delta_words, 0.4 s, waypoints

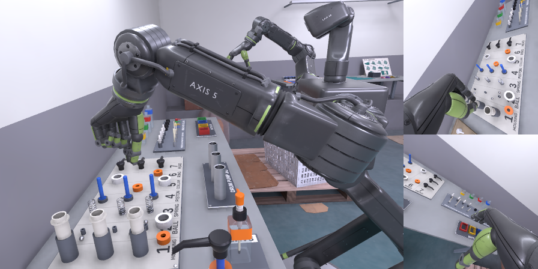R 164 78 1153, 0 100 0, -99 0 15, 96, tips 15 -12 123, 21 106 124, 4 106 125, -13 107 122, -28 104 102. L -152 186 440, 0 100 -1, 77 -1 -64, 0, tips 15 -36 124, 17 -52 126, 6 -44 74, -10 -40 66, -22 -39 60. Base. Camera 413, -1 31 95, 100 4 0

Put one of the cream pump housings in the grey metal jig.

R right 0 L left 1 down 84 near 15 tipaway 0 open 24t500515500i498478500m500500500r500500500l500500500 B500500500
